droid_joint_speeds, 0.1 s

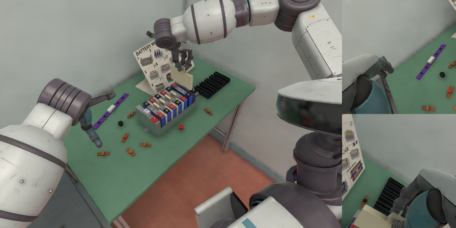R joints 142 21 -117 89 87 -103 136, 794 -114 274, 1 -3 -100, 24 -97 3, 7, tips 21 44 153, 34 70 155, 8 71 154. L joints 149 82 -105 129 73 -79 56, 600 382 329, 1 0 -100, -99 -15 -1, 119, tips 21 36 139, 30 -151 139, 6 -151 140. Torso joints 437. Base. Camera 101 331 850, 58 -32 -75, -50 -87 -2

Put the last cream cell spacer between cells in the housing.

[-0.06, -0.10, -0.12, -0.02, 0.05, 0.08, 0.17, 1.00, 0.000, 0.000, 0.000, 0.000, 0.000, 0.000, 0.000, 0.000, 0.000, 0.01, 0.02, 0.01, 0.01, 0.01, -0.01, -0.01, 0.00, 0.000, 0.000, 0.000, 0.000, 0.000, 0.000, 0.000, 0.000, 0.000, -0.003, 0.000, 0.000, 0.00]
